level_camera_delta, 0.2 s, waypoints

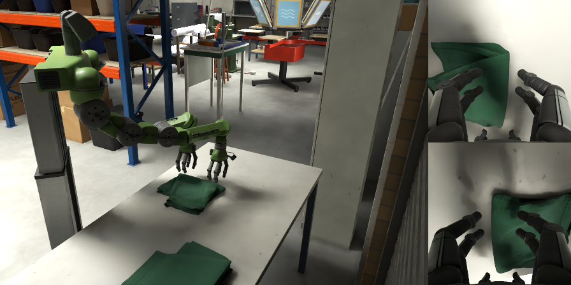R 23 868 1532, -9 99 -12, -49 -15 -86, 62, tips 19 -39 147, 18 39 147, -18 39 146, -18 -38 147. L -139 869 1624, -5 99 -15, 49 15 86, 61, tips 18 39 147, 18 -38 147, -18 -39 147, -18 39 147. Base. Camera 1702, 0 41 91, 100 -1 0

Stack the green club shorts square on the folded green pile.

R500506500500500500501t500500500i500500500m500501500r500500500 L500506500500500500501t500500500i500500500m500500500r500500500 B500500500
